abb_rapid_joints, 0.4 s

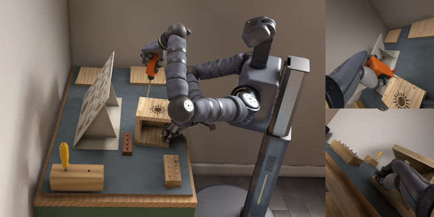R joints 68 -1 -106 112 -25 -60 94, 350 267 39, 41 63 -66, 35 55 75, 0, tips 14 53 121, 22 57 126, 3 55 127, -12 51 122, -28 49 109. L joints 110 50 -62 109 90 -95 37, 474 181 338, 7 1 -100, -92 38 -6, 36, tips 17 -19 124, 23 -70 125, 6 -69 124, -10 -43 56, -22 -42 51. Torso joints 621. Base. Camera 60 1582 1093, 20 -81 -55, -95 -29 8
T_ROB_R: MoveAbsJ [68.1,-0.8,-106.5,111.8,-24.7,-59.9,93.9], vmax, fine, tool0;
T_ROB_R: g_MoveTo 0.0;
T_ROB_R: Set_thumb [14.0,52.7,121.0];
T_ROB_R: Set_index [22.2,56.8,126.4];
T_ROB_R: Set_middle [2.8,55.3,127.0];
T_ROB_R: Set_ring [-12.3,50.6,122.2];
T_ROB_R: Set_little [-27.9,49.2,109.2];
T_ROB_L: MoveAbsJ [110.1,50.2,-62.5,108.6,90.0,-95.3,37.2], vmax, fine, tool0;
T_ROB_L: g_MoveTo 35.6;
T_ROB_L: Set_thumb [17.0,-19.1,124.1];
T_ROB_L: Set_index [23.0,-70.3,125.1];
T_ROB_L: Set_middle [6.4,-69.2,123.9];
T_ROB_L: Set_ring [-9.9,-43.0,55.7];
T_ROB_L: Set_little [-21.9,-42.1,50.7];
Set_torso [621.2];
Set_base [0.0,0.0,0.0];

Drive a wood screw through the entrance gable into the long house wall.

T_ROB_R: MoveAbsJ [67.9,-1.0,-106.7,110.7,-23.8,-58.7,94.3], vmax, fine, tool0;
T_ROB_R: Set_thumb [15.9,51.1,121.8];
T_ROB_R: Set_index [21.2,50.4,124.2];
T_ROB_R: Set_middle [3.9,47.6,124.0];
T_ROB_R: Set_ring [-12.7,48.3,120.8];
T_ROB_R: Set_little [-27.8,49.2,109.2];
T_ROB_L: MoveAbsJ [108.2,51.0,-63.2,109.2,89.7,-94.2,36.3], vmax, fine, tool0;
T_ROB_L: g_MoveTo 21.0;
T_ROB_L: Set_thumb [17.6,-54.1,113.1];
T_ROB_L: Set_index [21.6,-53.1,120.5];
T_ROB_L: Set_middle [5.1,-53.4,118.5];
T_ROB_L: Set_ring [-10.0,-43.1,55.6];
T_ROB_L: Set_little [-21.2,-41.3,51.3];
Set_torso [619.7];
